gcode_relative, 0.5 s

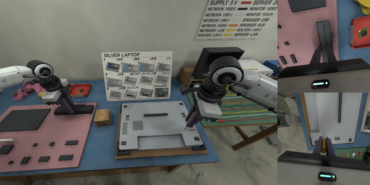R 373 -222 933, 0 -1 -100, 99 -17 0, 17. L 490 377 866, 0 0 -100, 100 5 0, 24. Base. Head 0 45. Camera 150 0 1336, 71 0 -71, 0 -100 0

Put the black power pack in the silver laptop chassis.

T1 G91 G1 X0.0 Y0.0 Z0.0 A0.0 B0.0 C0.0 S0.0
T2 G91 G1 X0.2 Y0.0 Z12.6 A0.0 B0.0 C0.0 S0.4
